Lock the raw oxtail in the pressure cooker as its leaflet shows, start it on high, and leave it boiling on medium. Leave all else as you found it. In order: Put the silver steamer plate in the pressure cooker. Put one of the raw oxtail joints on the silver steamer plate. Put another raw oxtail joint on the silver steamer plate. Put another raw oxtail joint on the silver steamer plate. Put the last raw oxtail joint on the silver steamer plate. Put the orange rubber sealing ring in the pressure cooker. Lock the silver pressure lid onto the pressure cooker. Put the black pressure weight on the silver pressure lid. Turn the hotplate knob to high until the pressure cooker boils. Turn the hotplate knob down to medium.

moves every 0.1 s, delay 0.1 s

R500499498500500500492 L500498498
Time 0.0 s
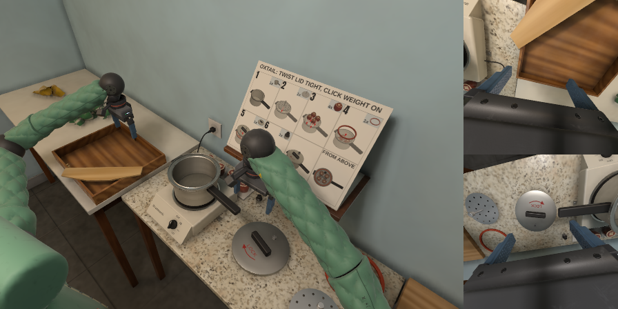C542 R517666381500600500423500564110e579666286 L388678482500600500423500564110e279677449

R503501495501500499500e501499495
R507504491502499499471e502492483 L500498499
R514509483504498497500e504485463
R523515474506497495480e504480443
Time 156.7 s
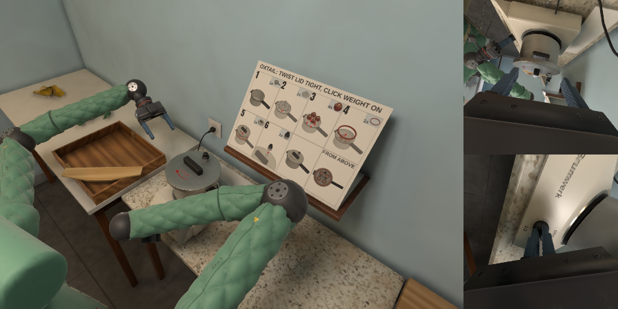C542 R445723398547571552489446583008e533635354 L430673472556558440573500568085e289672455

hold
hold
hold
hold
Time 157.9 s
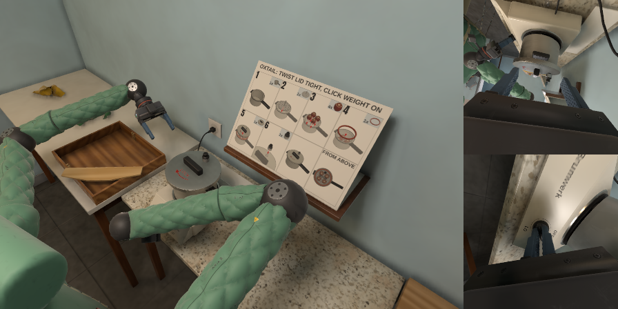C542 R445723398547571552489446583008e533635354 L430673472556558440573500568085e289672455

hold
hold
hold
hold
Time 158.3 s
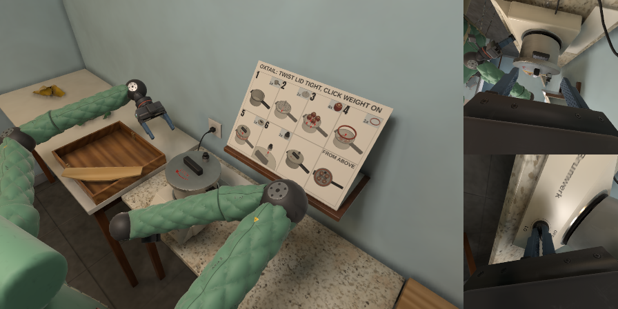C542 R445723398547571552489446583008e533635354 L430673472556558440573500568085e289672455

hold
hold
hold
hold
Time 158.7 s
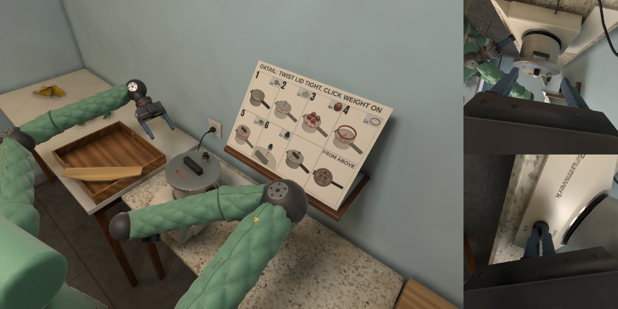C542 R445723398547571552489446583008e533635354 L430673472556558440573500568085e289672455

hold
hold
hold
hold
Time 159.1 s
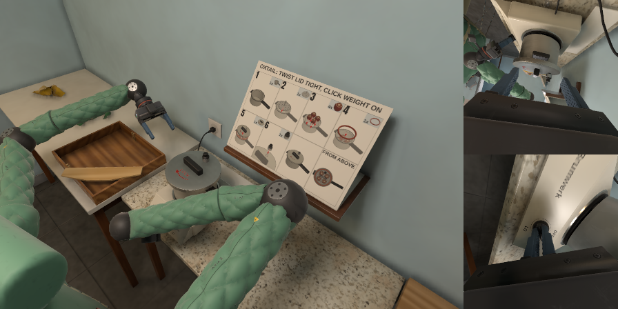C542 R445723398547571552489446583008e533635354 L430673472556558440573500568085e289672455

hold
hold
hold
hold
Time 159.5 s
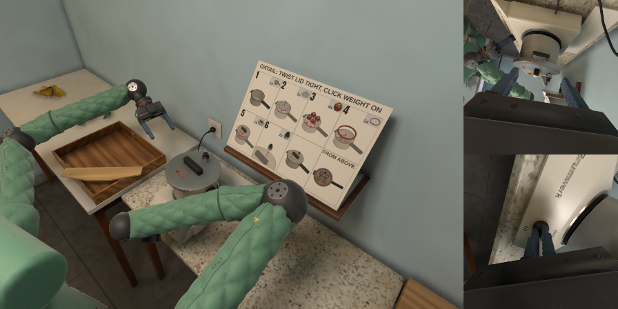C542 R445723398547571552489446583008e533635354 L430673472556558440573500568085e289672455

hold
hold
hold
hold
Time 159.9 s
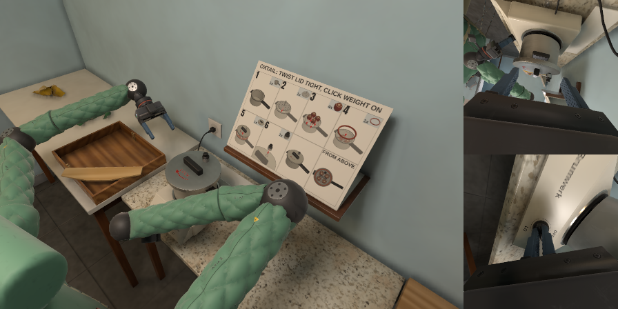C542 R445723398547571552489446583008e533635354 L430673472556558440573500568085e289672455

hold
hold
hold
hold
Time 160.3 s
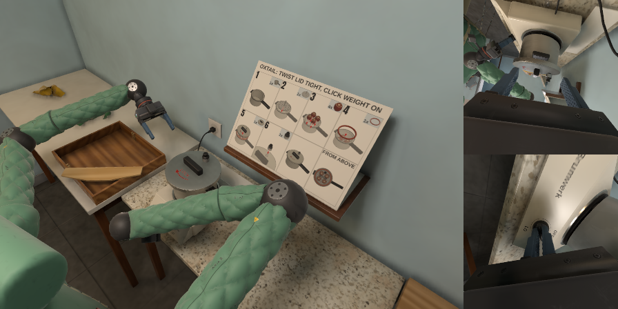C542 R445723398547571552489446583008e533635354 L430673472556558440573500568085e289672455

hold
hold
hold
hold
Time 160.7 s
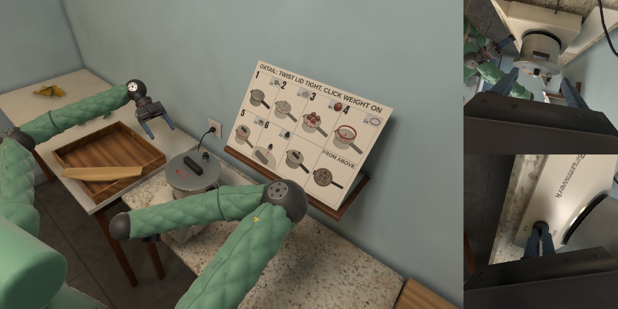C542 R445723398547571552489446583008e533635354 L430673472556558440573500568085e289672455

hold
hold
hold
hold
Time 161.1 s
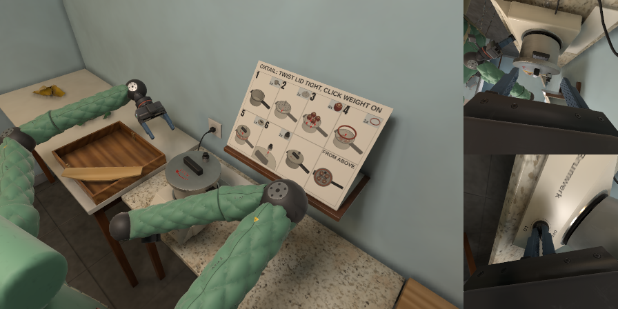C542 R445723398547571552489446583008e533635354 L430673472556558440573500568085e289672455

hold
hold
hold
hold
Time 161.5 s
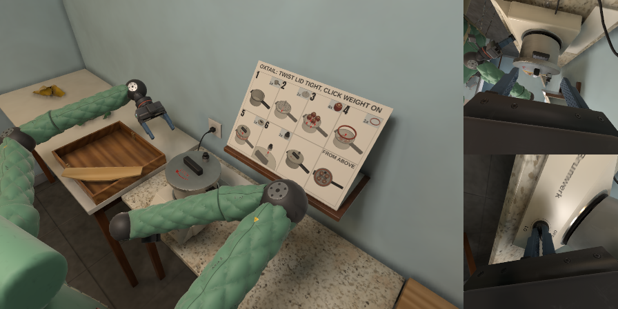C542 R445723398547571552489446583008e533635354 L430673472556558440573500568085e289672455

hold
hold
hold
hold
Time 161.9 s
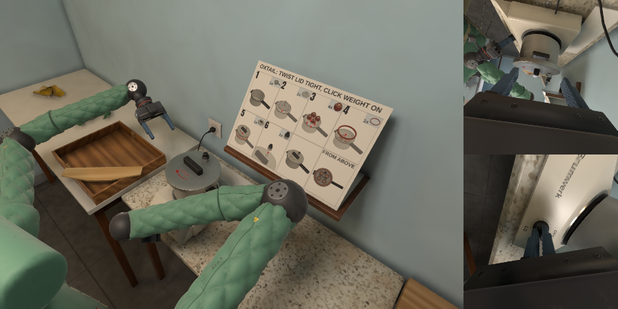C542 R445723398547571552489446583008e533635354 L430673472556558440573500568085e289672455

hold
hold
hold
hold
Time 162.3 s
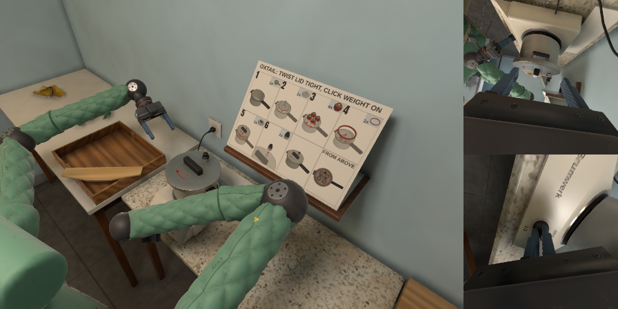C542 R445723398547571552489446583008e533635354 L430673472556558440573500568085e289672455

hold
hold
hold
hold
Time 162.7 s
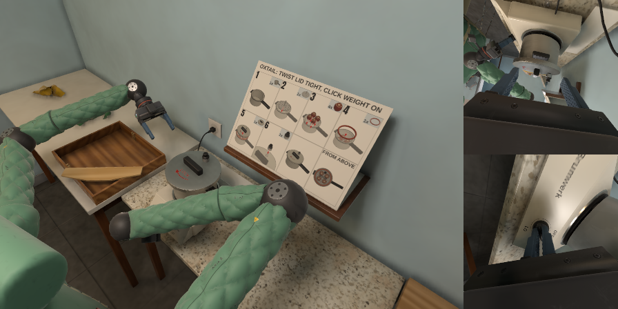C542 R445723398547571552489446583008e533635354 L430673472556558440573500568085e289672455

hold
hold
hold
hold
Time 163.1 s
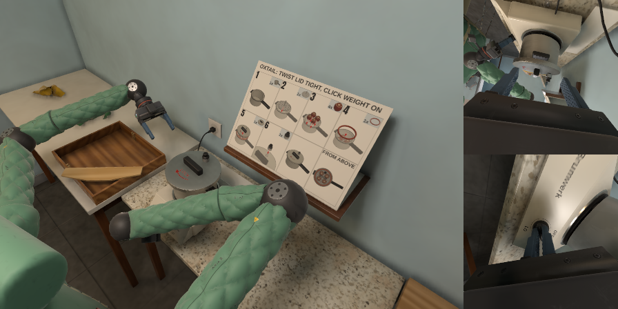C542 R445723398547571552489446583008e533635354 L430673472556558440573500568085e289672455

hold
hold
hold
hold
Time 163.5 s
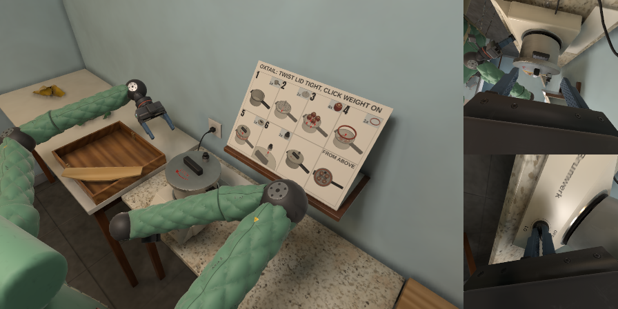C542 R445723398547571552489446583008e533635354 L430673472556558440573500568085e289672455

hold
hold
hold
hold
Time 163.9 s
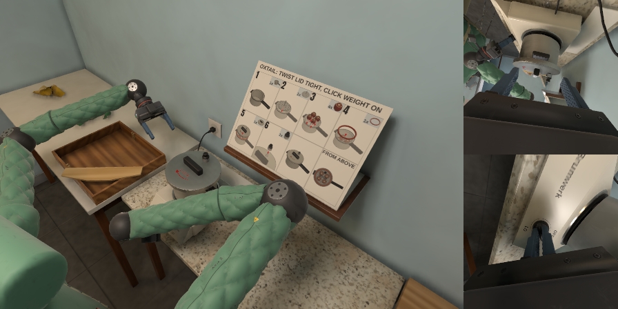C542 R445723398547571552489446583008e533635354 L430673472556558440573500568085e289672455

hold
hold
hold
hold
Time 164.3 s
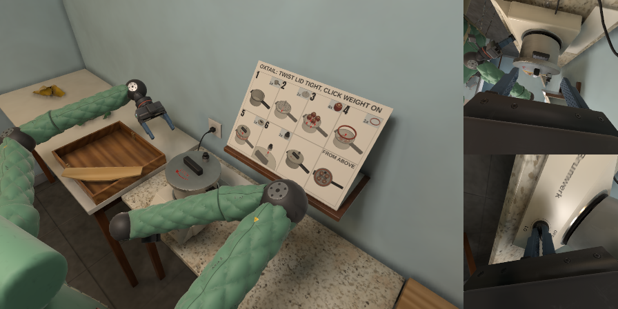C542 R445723398547571552489446583008e533635354 L430673472556558440573500568085e289672455

hold
hold
hold
hold
